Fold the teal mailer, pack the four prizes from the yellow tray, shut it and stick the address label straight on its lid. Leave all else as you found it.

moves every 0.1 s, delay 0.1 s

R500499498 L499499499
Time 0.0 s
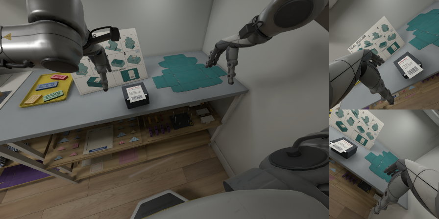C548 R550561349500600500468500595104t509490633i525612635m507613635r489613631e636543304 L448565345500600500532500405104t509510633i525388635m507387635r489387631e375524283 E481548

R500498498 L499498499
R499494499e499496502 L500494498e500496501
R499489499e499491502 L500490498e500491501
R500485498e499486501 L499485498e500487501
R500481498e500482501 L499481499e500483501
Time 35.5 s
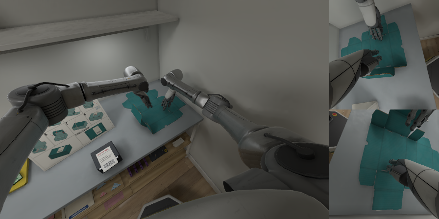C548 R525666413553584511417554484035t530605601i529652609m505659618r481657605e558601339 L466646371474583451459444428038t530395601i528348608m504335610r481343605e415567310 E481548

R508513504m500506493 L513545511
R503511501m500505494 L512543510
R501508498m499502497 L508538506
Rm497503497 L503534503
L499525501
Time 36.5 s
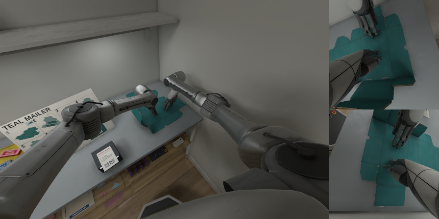C548 R527670416551585511416552484038t530605601i529652609m505665611r481657605e557600340 L472670378475586455458449425038t530395601i528348608m505335611r481343605e432584310 E481548

L497505498496500502500
Rm498502498 L497505497
Lm499499498
R497506499 L497507497
R497508498m498503496 L496509496m499498498
R496508491500502496500i500503496m498501497 L493509493495502502500m498498498
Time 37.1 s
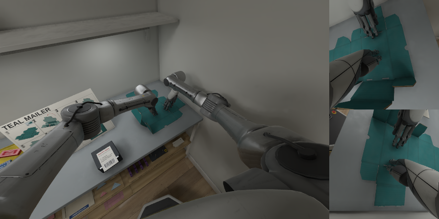C548 R527670417551586511416552484038t530605601i529652609m505665611r481657605e556600341 L472670378475586456458449425037t530395601i528348608m505336611r481343605e431584310 E481548

R494508485499504496500m498502497 L489508490495504503500
R492507480499505496500m500502497 L486507488494505503500m499500499e498499499
R492506475499505495500m502501499 L484505485494505503500m499503503
R492505469500506495500m503501499 L481503481495506503500m499506508
R490504464499507495500m504498503 L478503478496507502500m499509513
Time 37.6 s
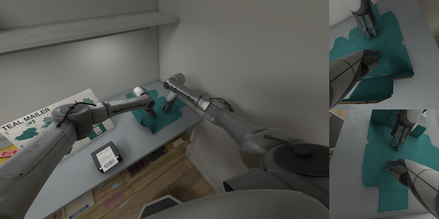C548 R525671409550586507414551490040t530605601i528652609m498669605r481657605e562606336 L468672374472586457453449428042t530395601i528348608m504326599r481343605e424583308 E481548

R488504459499508495500m508497504 L475503477496508502500m500511514
R487504456498509495500m509496506 L474503476495509502500m500512515
R486504453498509496500m511495507 L472503475495510502500m500510512
R485504452498510496500m508494508 L471504475496511503500
R484504453498510496500m509493509 L472505475496510503500m499509511e480496493
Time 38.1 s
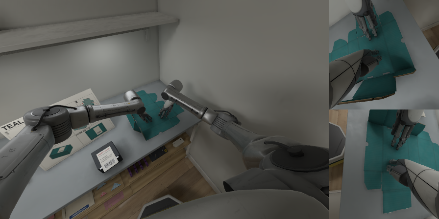C548 R517671386551586498414551507041t530605601i528652609m500671603r481657605e571620323 L455671363464586464440449438041t530395601i528348608m506329603r481343605e404582302 E481548

R485504455497509496500m509493510 L473505476496509503500m498510512
R486504458497508496500m510492510 L475504478496509503500m498511513
R487504462497507496500m511493509 L477504481496508503500m498512514
R489504467497505496500m511492510 L480505483496506503500m498513515
R491504471497504496500m511491511 L482505485496505503500m497514515
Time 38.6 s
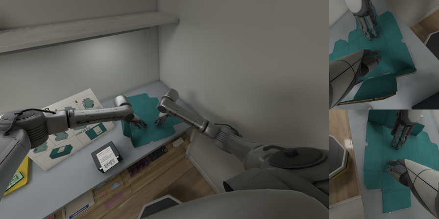C548 R510671368550586490416551521040t530605601i528652609m502670604r481657605e572628315 L445671354459586470431449449040t530395601i528348608m506330605r481343605e394579298 E481548

R492504475497504496500 L485505487496504504500m497515516
R493504480497503496500m509490511 L487505489496503504500m497516517
R496504487m509489512 L490505492m497516517
Lm497517517
Rm508489512 Lm497515515
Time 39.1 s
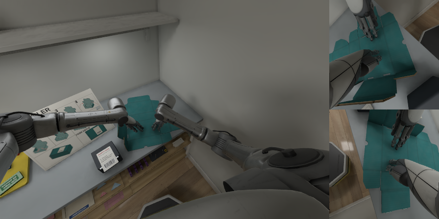C548 R506671358548586486418550528040t530605601i528652609m506669606r481657605e570632310 L440671350458587473427450454039t530395601i528348608m505332608r481343605e388578295 E481548

Rm507488513
Rm507487513 L494506495m497516515
Rm507487514 Lm496516515
Rm506486514
Rm506484515 L495506496m497517516
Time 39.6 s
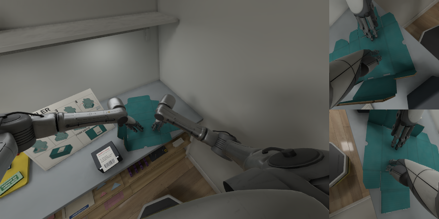C548 R505671358548587486418550528040t530605601i528652609m506668607r481657605e570632309 L440671350458587473426450454039t530395601i528348608m505333609r481343605e388578295 E481548

R503505495 L494506496m497517516
R501505493m505484515 L492506495
R498505491 L490506494m497518516
R496505489m505484515 L488506493
R496506489496497494500m507484514 L488506493
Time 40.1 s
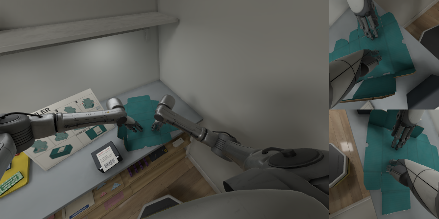C548 R504671356547587486418549528038t530605601i528652609m503665611r481657605e570632309 L439671350458587474426450454038t530395601i528348608m504334610r481343605e387578294 E481548

R498506491496497494500m509487512 L490507494
hold
hold
R509493509495494494500m512489510 L499511493496494506500
R517481524496490494500m513490510 L502515490496489506500
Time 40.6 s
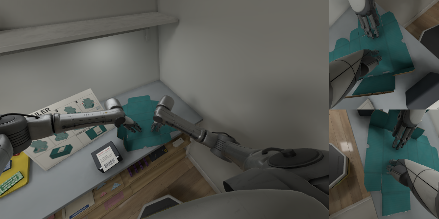C548 R504670357549586487417550526034t530605601i528652609m508658618r481657605e569632310 L438671349459587473427451452037t530395601i528348608m505336612r481343605e385579293 E481548

R521477535497490496500m506497503 L500515491m496516514
R521479540498492498500m495508493 L497514493
R523486542499493499500m492509492 L496513495
R525491543500494500500m493509491 L496513495492498508500m496514513
R528496541500495501500m497506494
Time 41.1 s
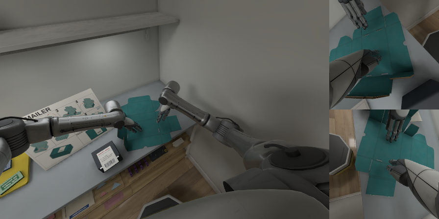C548 R515661375553585492416553513036t530605601i528652609m507661615r481657605e572622321 L439672348463589473429454446036t530395601i528348608m506338613r481343605e384580292 E481548

R530500540500496501500 Lm495512512
R533503539501497500500 Lm495511510
R530505536501497500500 Lm495510510
R520503522 Lm495512511
R507501508 Lm494511510
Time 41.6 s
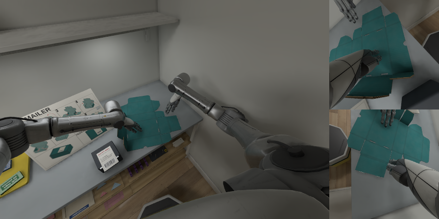C548 R531662396553585495415553507038t530605601i528652609m505666610r481657605e576612329 L439672348463589473429454446037t530395601i528348608m506337614r481343605e384580291 E481548

Lm494509508
Lm494507506
hold
Lm494509508
R499501501 L497512496m494508507
R499502501 Lm493507507
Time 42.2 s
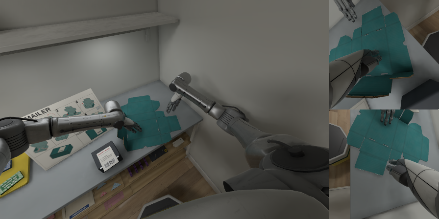C548 R532662396553585496415553507038t530605601i528652609m505666610r481657605e577612330 L439672348463589473429454446037t530395601i528348608m505336613r481343605e384580292 E481548

hold
R500501501 Lm493506506
hold
Lm493506505
R499502498500502499500
R498507493500507498500
